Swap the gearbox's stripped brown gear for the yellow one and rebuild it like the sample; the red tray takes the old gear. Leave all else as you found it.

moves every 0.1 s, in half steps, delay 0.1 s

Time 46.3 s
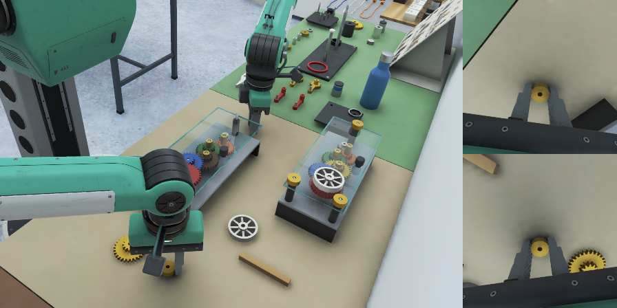C540 R484646345500600499401500486024e394576323 L524647452499600500507500400024e540579543

hold
hold
hold
hold
R498480501 L498480501
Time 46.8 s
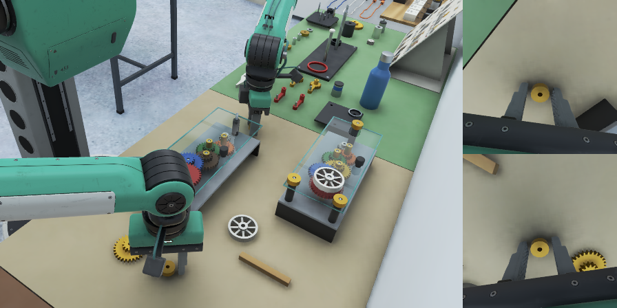C540 R484646345500600499401500487035e394576323 L524647452499600500507501400035e540579543

R498458501500502500500 L498458501500502500495
R498440504500514500500 L498436501500516500500e502466503
R496430505500528500500 L497422500500530500500e502460496
R497426510500534500500e500484500 L493416497500534500500e501460494
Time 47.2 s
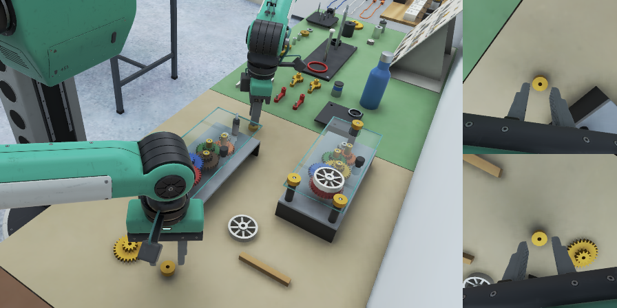C540 R484637345500600499400500494035e393573323 L524637452499600500498500400030e540575543

R494426516500536500500e501470502 L488416494500536500500e501460492
R490430524500536500500 L484416487500538500500
R486434535500534500500 L476420483500536500500
R480448548500534500500 L466434473500536500500
